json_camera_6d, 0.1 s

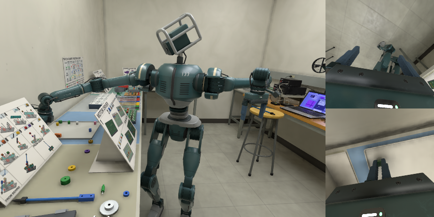R -704 143 1043, -24 94 26, -13 -29 95, 11. L 447 41 887, -5 96 29, -93 6 -37, 110. Base. Camera 500, 5 -96 -29
{"right": {"position": [-0.704, 0.143, 1.043], "rotation": [-0.963, -0.191, -0.188, -0.128, -0.292, 0.948], "gripper": 0.011}, "left": {"position": [0.447, 0.041, 0.887], "rotation": [0.368, 0.289, -0.884, -0.928, 0.060, -0.367], "gripper": 0.110}, "base": [0.000, 0.000, 0.000]}

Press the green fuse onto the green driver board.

{"right": {"position": [-0.703, 0.142, 1.045], "rotation": [-0.963, -0.192, -0.189, -0.128, -0.292, 0.948], "gripper": 0.000}, "left": {"position": [0.447, 0.041, 0.887], "rotation": [0.368, 0.289, -0.884, -0.928, 0.060, -0.367], "gripper": 0.110}, "base": [0.000, 0.000, 0.000]}
